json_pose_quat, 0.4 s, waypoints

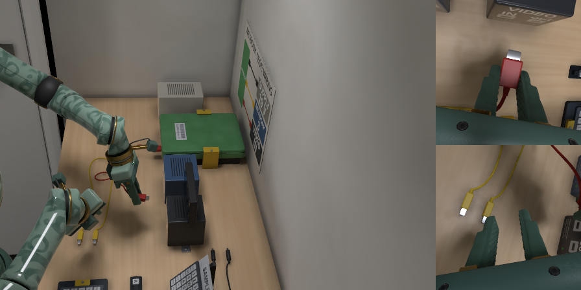R 358 -67 122, 24 56 -79, 79 37 49, 26. L 478 -14 117, 27 -24 -93, -22 -96 18, 20. Base. Camera 398 -927 1064, 23 74 -64, 97 -23 8
{"right": {"position": [0.358, -0.067, 0.122], "rotation": [0.036, -0.463, -0.826, -0.319], "gripper": 0.026}, "left": {"position": [0.478, -0.014, 0.117], "rotation": [0.106, 0.979, -0.097, 0.146], "gripper": 0.020}, "base": [0.000, 0.000, 0.000]}

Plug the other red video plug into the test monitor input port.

{"right": {"position": [0.335, -0.073, 0.105], "rotation": [0.073, -0.606, -0.759, -0.226], "gripper": 0.029}, "left": {"position": [0.505, -0.024, 0.126], "rotation": [0.012, 0.983, -0.049, 0.174], "gripper": 0.000}}
